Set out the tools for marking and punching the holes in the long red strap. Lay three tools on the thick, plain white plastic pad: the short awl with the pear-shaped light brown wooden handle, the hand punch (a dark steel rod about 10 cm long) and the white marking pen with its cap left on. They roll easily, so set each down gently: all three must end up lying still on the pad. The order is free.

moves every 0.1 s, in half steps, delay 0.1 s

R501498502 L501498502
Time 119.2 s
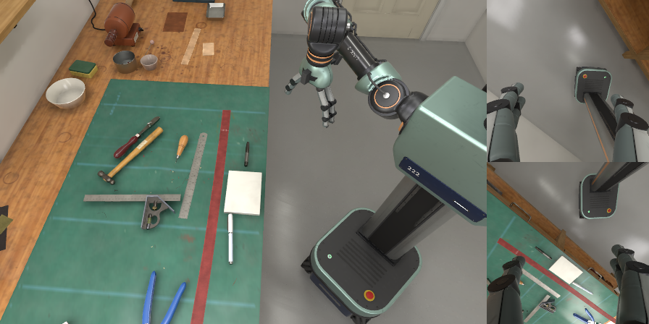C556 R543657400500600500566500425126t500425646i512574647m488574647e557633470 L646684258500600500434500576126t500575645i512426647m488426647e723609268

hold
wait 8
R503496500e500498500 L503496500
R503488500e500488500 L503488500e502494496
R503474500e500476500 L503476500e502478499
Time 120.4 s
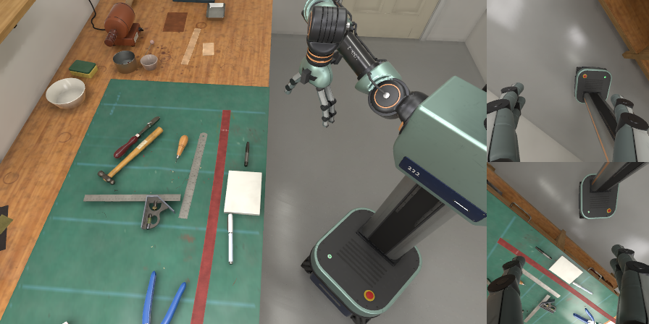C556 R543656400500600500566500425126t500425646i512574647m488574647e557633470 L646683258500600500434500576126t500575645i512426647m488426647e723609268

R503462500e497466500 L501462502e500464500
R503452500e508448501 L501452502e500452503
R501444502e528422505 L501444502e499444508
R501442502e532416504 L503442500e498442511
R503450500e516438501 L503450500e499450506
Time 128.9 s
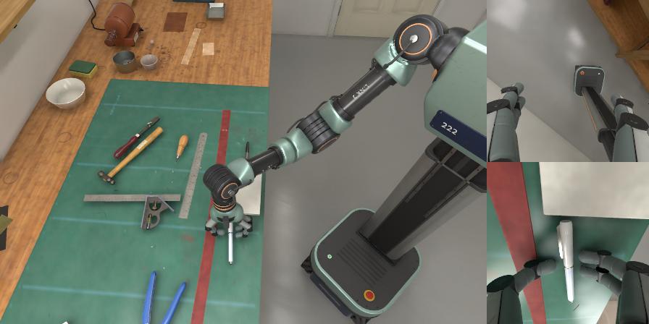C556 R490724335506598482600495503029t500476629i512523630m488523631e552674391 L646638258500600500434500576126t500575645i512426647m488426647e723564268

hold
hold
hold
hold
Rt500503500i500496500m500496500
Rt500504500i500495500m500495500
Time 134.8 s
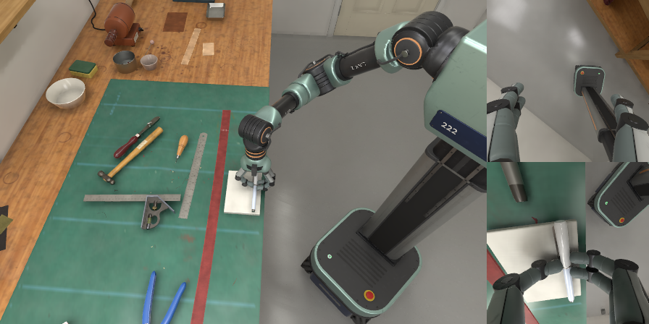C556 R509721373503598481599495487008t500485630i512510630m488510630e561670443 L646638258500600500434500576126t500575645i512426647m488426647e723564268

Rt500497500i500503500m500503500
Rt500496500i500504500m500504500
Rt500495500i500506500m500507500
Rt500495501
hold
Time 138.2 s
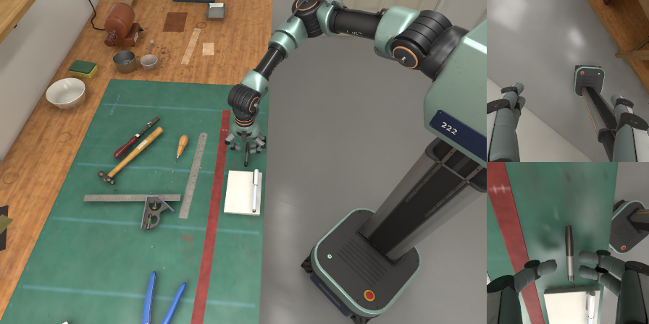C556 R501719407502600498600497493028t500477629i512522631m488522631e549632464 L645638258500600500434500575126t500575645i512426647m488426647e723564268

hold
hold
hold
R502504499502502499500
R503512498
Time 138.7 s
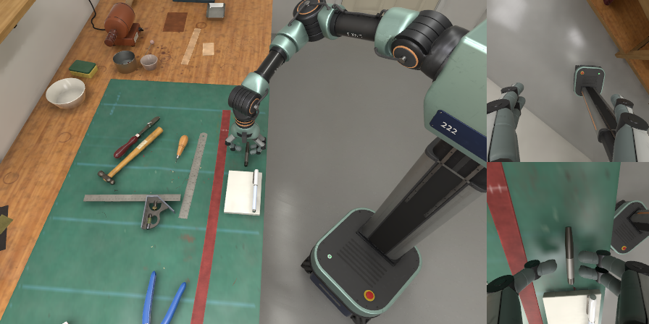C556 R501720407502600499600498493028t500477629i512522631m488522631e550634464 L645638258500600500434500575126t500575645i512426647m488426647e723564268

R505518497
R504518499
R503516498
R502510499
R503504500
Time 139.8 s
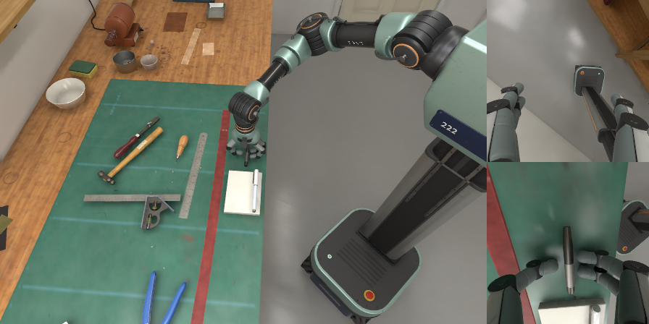C556 R502725407503600499600497492022t500480629i512519631m488519631e554645462 L646638258500600500434500576126t500575645i512426647m488426647e723564268

Ri500495500m500495500
Rt500503500i500495500m500495500
Rt500503500i500495500m500495500
Rt500504500i500495500m500495500
Rt500504500i500495500m500495500
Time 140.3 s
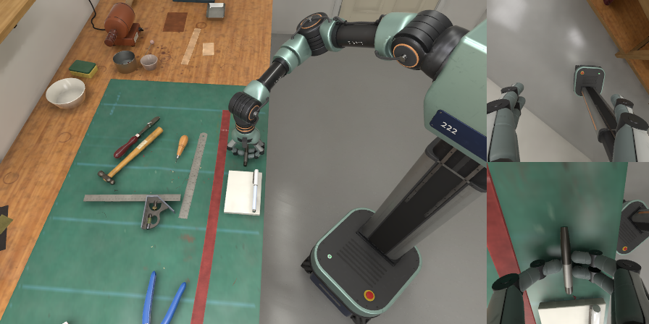C556 R502725407503600499600497492011t500484630i512512631m488512631e554645462 L646638258500600500434500576126t500575645i512426647m488426647e723564268

Rt500501499i500499499m500499499
R501500502t500502498i500498498m500498498
Rt500504496i500497497m500497497
hold
R503500500t500506497i500495498m500496498
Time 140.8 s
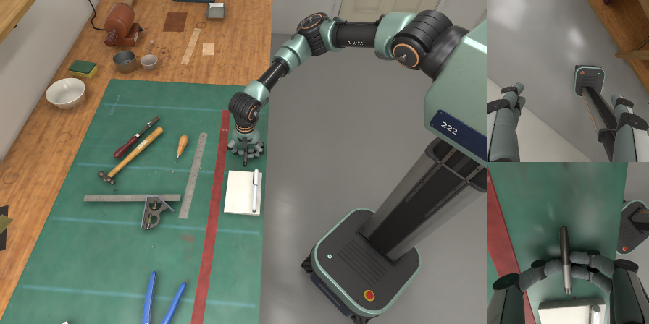C556 R502725407503600499600497492008t500485629i512510630m488510630e554645462 L646638258500600500434500576126t500575645i512426647m488426647e723564268

R503500500t500505498
hold
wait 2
R501502502
hold
R503500500
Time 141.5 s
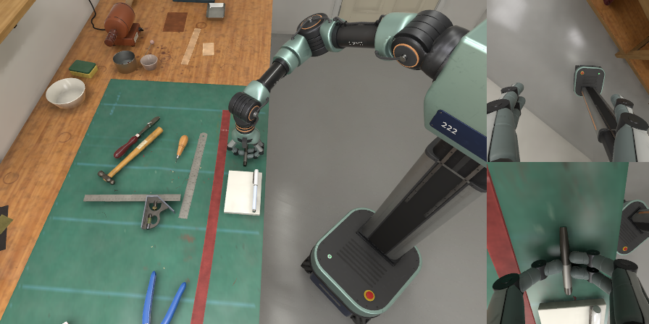C556 R502725407503600499600497492008t500485629i512510630m488510630e554645462 L646638258500600500434500576126t500575645i512426647m488426647e723564268

hold
hold
R503484500
R502468499
R498448487
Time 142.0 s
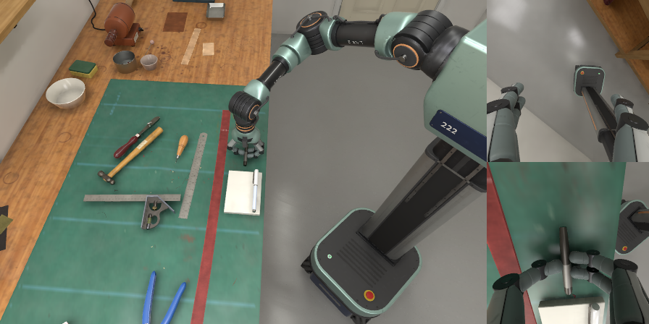C556 R502723407503600499600497492008t500485629i512510631m488510630e554644462 L645638258500600500434500576126t500575645i512426647m488426647e723564268

R495434472
R488444452501500502500
R486464434
R481480418
R478490406
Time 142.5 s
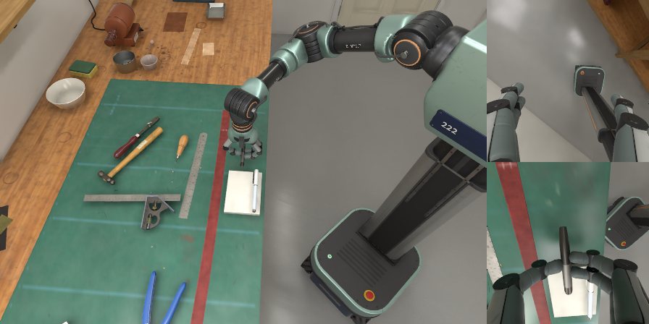C556 R499711395502600500600498492008t500485629i512510631m488510630e551648457 L646638259500600500434500576126t500575645i512426647m488426647e723564268

R477500397
R477506391501500502500
R481512403
R487524429
R492532454
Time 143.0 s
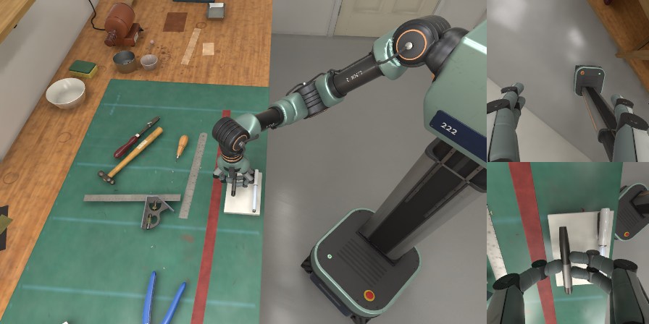C556 R493713370502600500600498492008t500485629i512510631m488510630e551673422 L645638258500600500434500576126t500575645i512426647m488426647e723564268

R497530482500500503500
R500522497
hold
hold
hold
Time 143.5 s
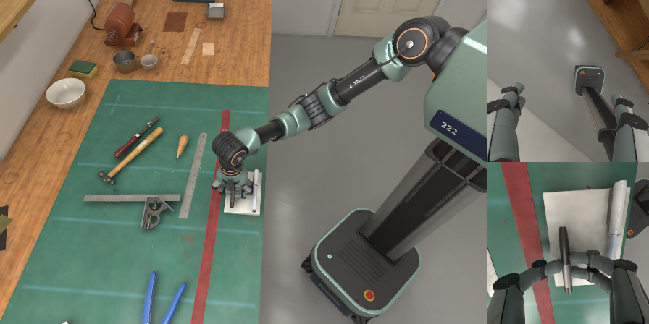C556 R492719366501600500600499492008t500485629i512510631m488510630e553676413 L646638259500600500434500576126t500575645i512426647m488426647e723564268

R500498500
R498502501
R497506500
R497508500
R497508500
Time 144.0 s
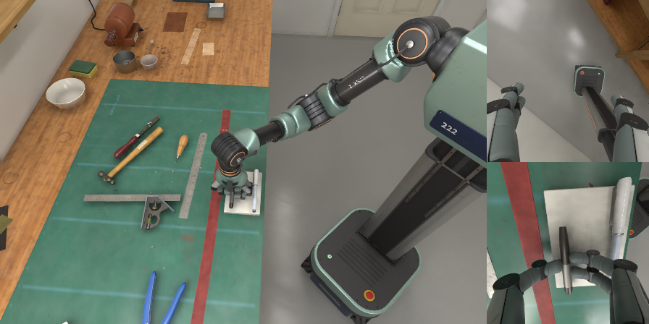C556 R491720365501600500600499492008t500485629i512510631m488510630e553676413 L646638258500600500434500576126t500575645i512426647m488426647e723564268

R498508501
R500508500
R501508502
R501498502
hold
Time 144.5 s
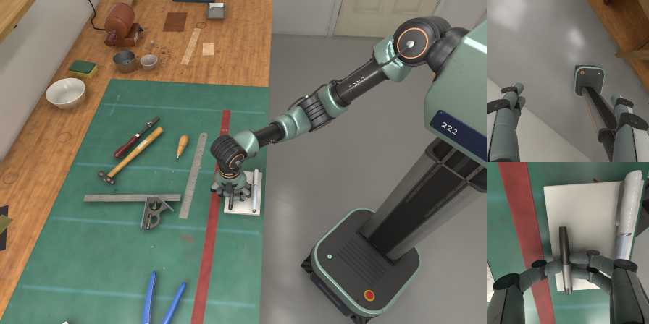C556 R491722365501600500600499492007t500485629i512510630m488510630e553676412 L646638258500600500434500576126t500575645i512426647m488426647e723564268

R501498502
hold
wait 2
Rt500504498i500497498m500497499
Rt500502499i500499499m500499499
Rt500499500i500501500m500501500
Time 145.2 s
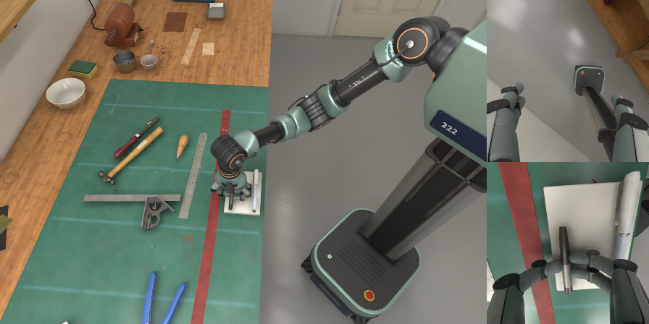C556 R491721365501600500600499492008t500485629i512510631m488510630e553676412 L646638258500600500434500576126t500575645i512426647m488426647e723564268

Rt500498500i500502500m500502500
Rt500497500i500503500m500503500
Rt500496500i500504500m500504500
Rt500496500m500504500
Rt500499500i500504500m500504500
Ri500503500
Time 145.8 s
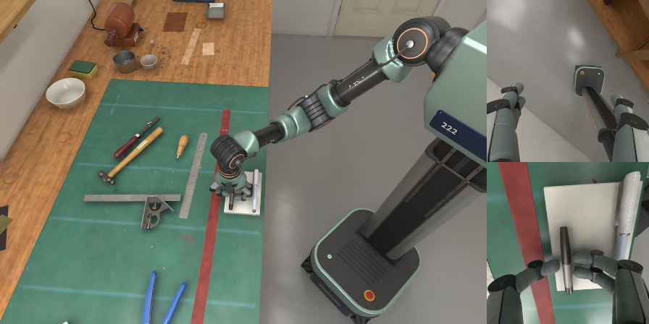C556 R491722365501600500600499492018t500480629i512514631m488515630e553676412 L646638258500600500434500576126t500575645i512426647m488426647e723564268

hold
hold
Ri500501500
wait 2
R501482502t500493500i500507500m500507500
R498466504t500488501i500512500m500512500
R487452519500502503500
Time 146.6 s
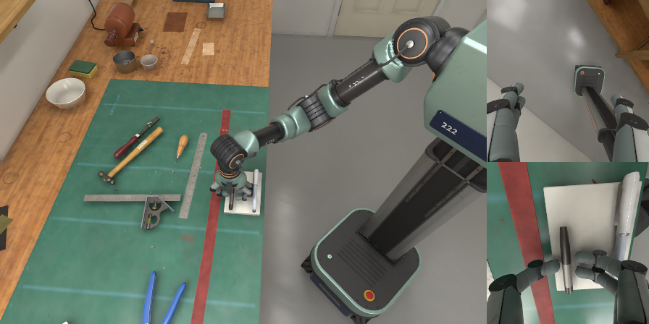C556 R491721365501600500600499492021t500480629i512519631m488518630e553676412 L646638258500600500434500576126t500575645i512426647m488426647e723564268

R472448537499502506500
R453460562499504508500
R437478578500506510500
R432492587499506513500t500500499
R430496585499506513500
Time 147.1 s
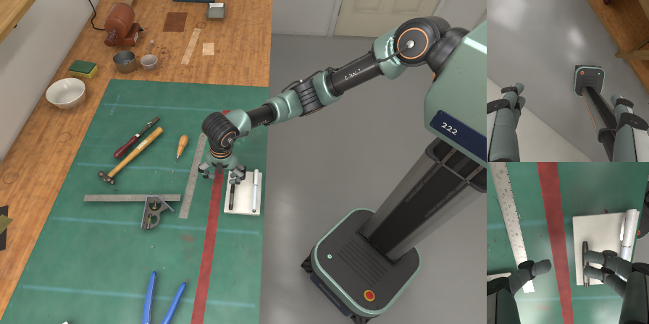C556 R481711377496600500599504489043t500469630i512529631m488529630e547669423 L646638258500600500434500576126t500575645i512426647m488426647e723564268

R433498586499506513500
R432498587499506513500
R433498586501506512500
R432498584502506513500
R430498585500506514500
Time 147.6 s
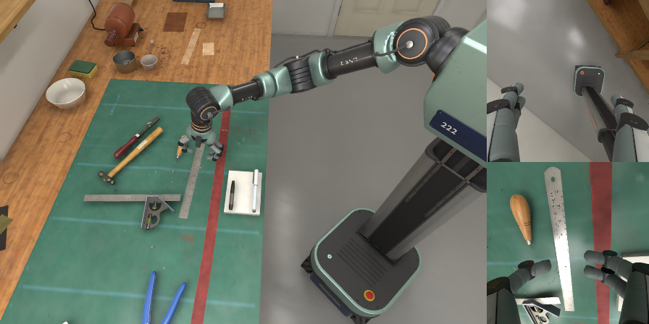C556 R462711399485599500598515484043t500469629i512529631m488529630e542659434 L645638258500600500434500576126t500575645i512426647m488426647e723564268

R435502582500506514500
R446508569501506512500
R457514554501504509500
R477518530
R492520513
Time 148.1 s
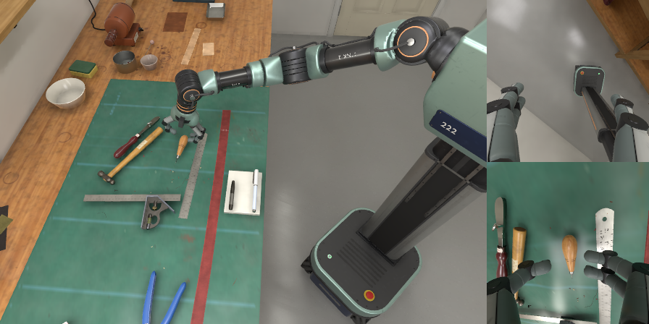C556 R446712418476597501595524479043t500469629i512529631m488529630e538653435 L645638259500600500434500576126t500575645i512426647m488426647e723564268

R500514503
hold
hold
hold
hold
hold
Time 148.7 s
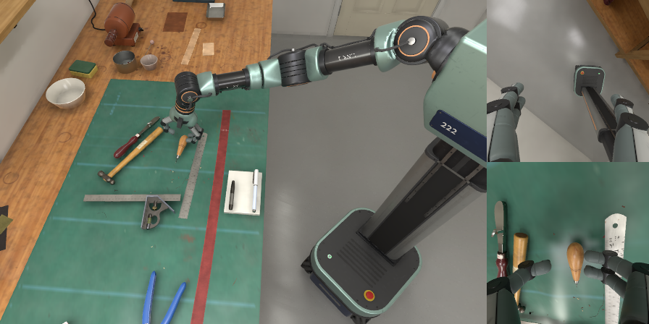C556 R445716420475597501595525479043t500469629i512529631m488529630e538653433 L645638258500600500434500576126t500575645i512426647m488426647e723564268

R503496500
hold
R503496500
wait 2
R504506499501502502500
R508516497
R508526497500502503500
R506528498
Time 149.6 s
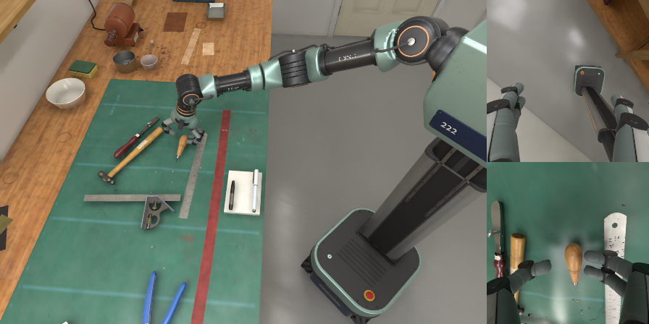C556 R445718419474597502594526478043t500469629i512529631m488529630e538654434 L645638258500600500434500576126t500575645i512426647m488426647e723564268

R503522498500502500500
R502512499
hold
R503500500
R503498500
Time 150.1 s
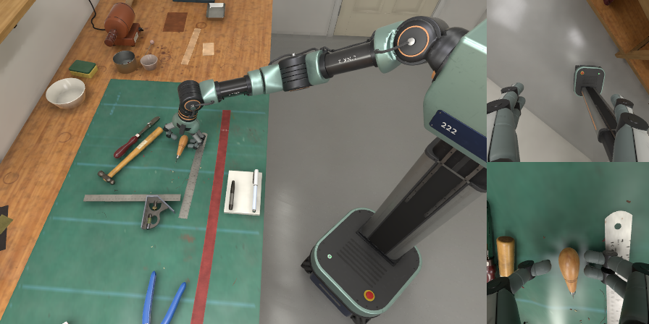C556 R445722419474597502594526477043t500469629i512529631m488529630e539656432 L645638258500600500434500576126t500575645i512426647m488426647e723564268

hold
Rt500505500i500496500m500496500
Rt500506500i500495500m500495500
Ri500495500
Rt500503500i500495500m500495500
Rt500502500i500495500m500495500
Rt500502500i500495500m500495500
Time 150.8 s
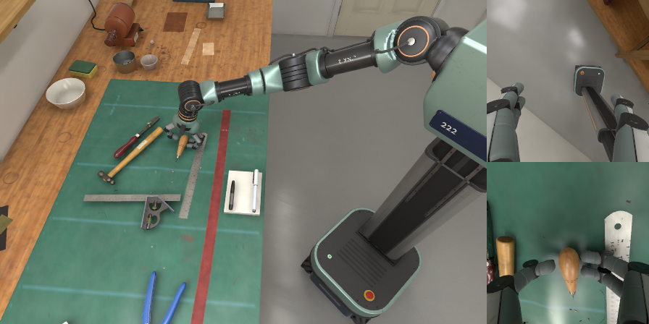C556 R445722419474597502594526477032t500475629i512524631m488524630e539656432 L645638258500600500434500576126t500575645i512426647m488426647e723564268

Rt500503500i500495500m500495500
Rt500503500i500495500m500495500
Rt500504500i500495500m500495500
Rt500499500i500495500m500501500
Rt500501499i500499499m500499499
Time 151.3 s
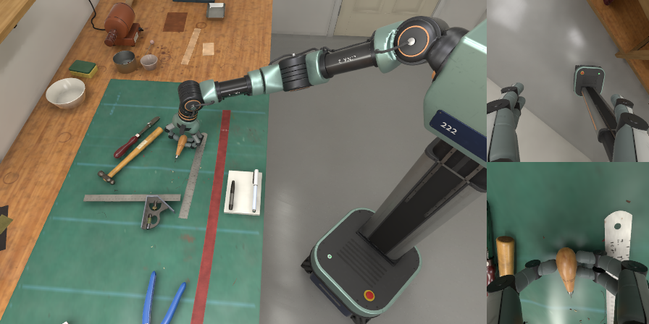C556 R445722419474597502594526477023t500477630i512518631m488518631e539656432 L645638258500600500434500576126t500575645i512426647m488426647e723564268

Rt500503498i500498498m500498499
Rt500506497i500497497m500496498
Ri500497498
Rt500506498i500495498m500495498
Rm500495499
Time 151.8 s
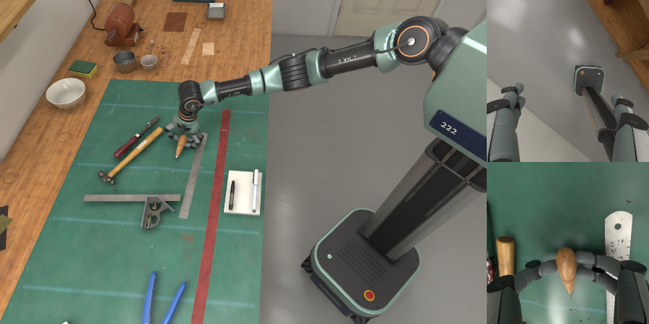C556 R445722419474597502594526477022t500478629i512517630m488517630e539656432 L645638258500600500434500576126t500575645i512426647m488426647e723564268

hold
R503494500
R503480500
R506464498
R521448488499500496500
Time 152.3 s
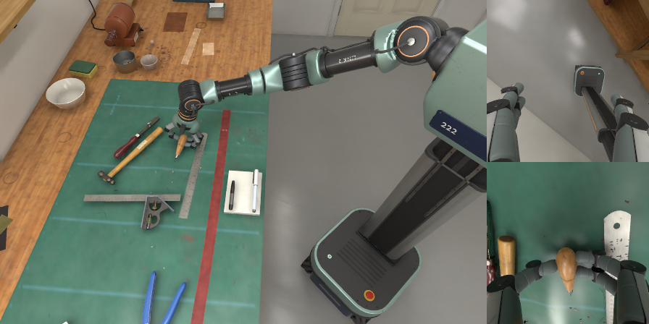C556 R446721419474596502594526477021t500478629i512517631m488517631e539656432 L645638258500600500434500576126t500575645i512426647m488426647e723564268

R542442473498498490500
R568456455495496482500
R588474438493494476500
R600490430493494473500
R602496429495494472500
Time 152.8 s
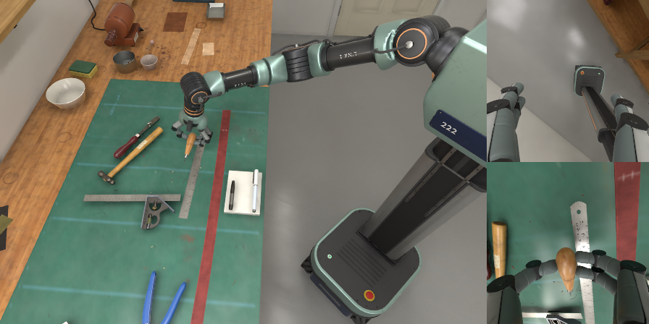C556 R458711410484599499597515479021t500478629i512517631m488517631e542654440 L646638259500600500434500576126t500575645i512426647m488426647e723564268

R602498429495494472500
R599498428495494472500
R600500427495494472500
R598502431495494472500
R582508443496494476500
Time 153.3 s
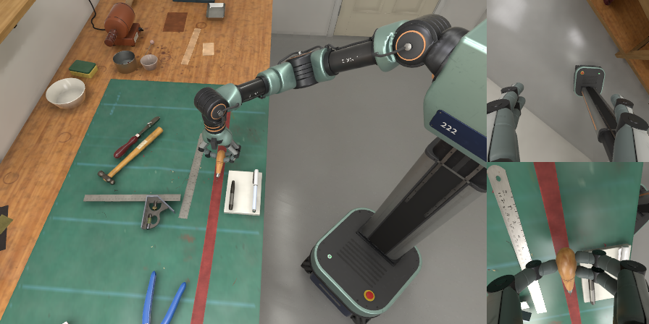C556 R484710391508600495598491484021t500478629i512517631m488517631e546660438 L645638258500600500434500576126t500575645i512426647m488426647e723564268

R564514455495496482500
R539520472498498490500
R519522489
R508514497500500497500
R503504500499500498500
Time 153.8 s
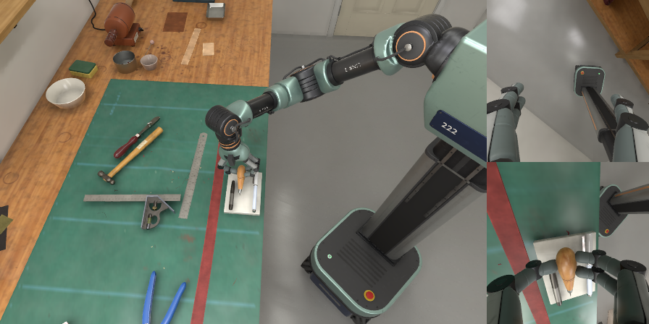C556 R499715381521598493597478487021t500478629i512517631m488517631e550667433 L646638258500600500434500576126t500575645i512426647m488426647e723564268

hold
hold
R501498502
R501502502
R501504502
R501506502
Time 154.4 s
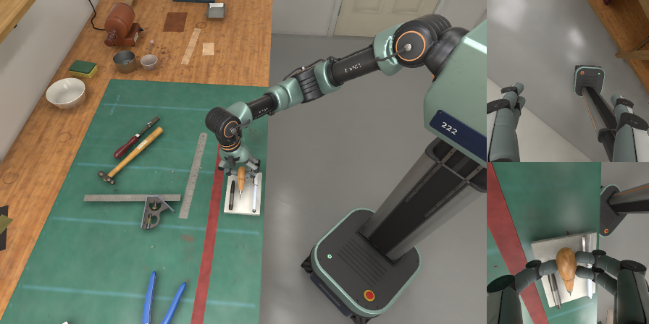C556 R499716381522597493597477487021t500478629i512517631m488517631e550667432 L646638258500600500434500576126t500575645i512426647m488426647e723564268

R501508502m500495497
R502508503
R504508502
R503506500
R503506500
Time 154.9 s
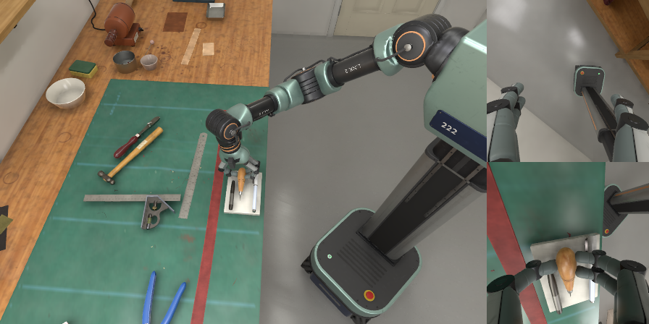C556 R499718381522597493597477487021t500478629i512517631m488517630e550668432 L645638258500600500434500576126t500575645i512426647m488426647e723564268

R501506502
R501506502
R501498502
hold
hold
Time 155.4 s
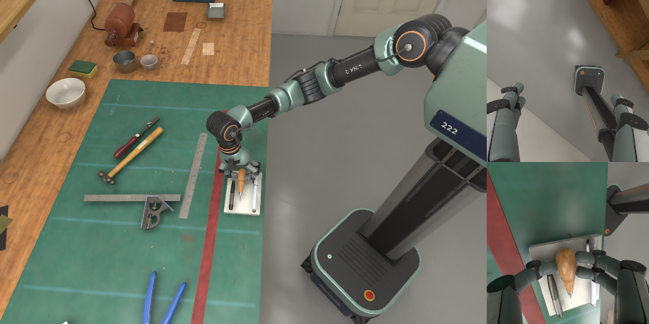C556 R499719381522597493597477487021t500479629i512517631m488517630e551669432 L646638258500600500434500576126t500575645i512426647m488426647e723564268

hold
hold
hold
Rt500504499i500496499
Rt500502499i500498499m500498499
Rt500499500i500501500m500501500
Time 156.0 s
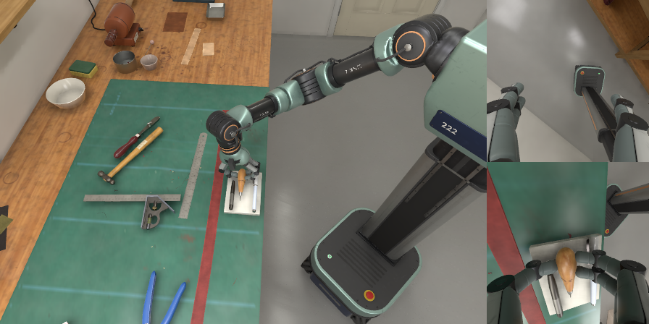C556 R499719381522597493597477487021t500478629i512517631m488517630e551669432 L646638258500600500434500576126t500575645i512426647m488426647e723564268

Rt500498500i500502500m500502500
Rt500497500i500503500m500503500
Rt500496500i500504500m500504500
Rt500495500i500507500m500506500
Rt500498500
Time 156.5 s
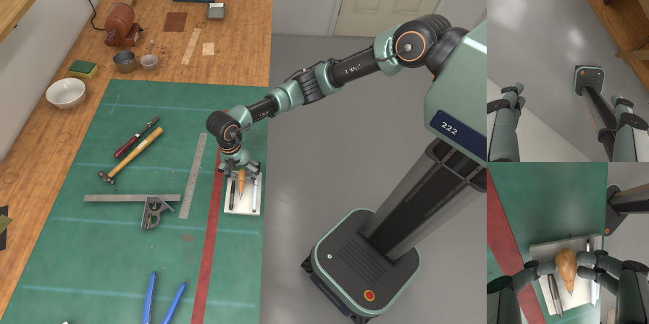C556 R499719381522597493597477487028t500475629i512520631m488520630e551668432 L646638258500600500434500576126t500575645i512426647m488426647e723564268

Rm500504500
hold
hold
hold
R503486500
R503472500
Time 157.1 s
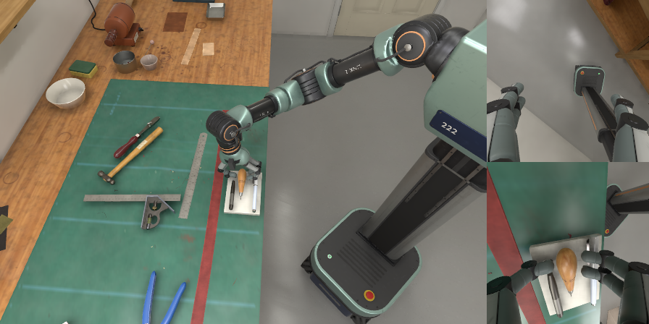C556 R499719381522597493597477487035t500473629i512526631m488525630e551669432 L646638258500600500434500576126t500575645i512426647m488426647e723564268

R507454503
R512442504
R527432508
R540428511
R549432514
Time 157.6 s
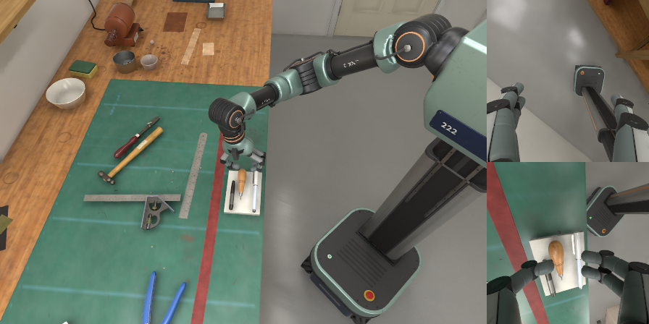C556 R503706382521597493597478487035t500473629i512526631m488526630e549664437 L645638258500600500434500576126t500575645i512426647m488426647e723564268

R554438514
R555444513
R550452512
R539464510
R529474507
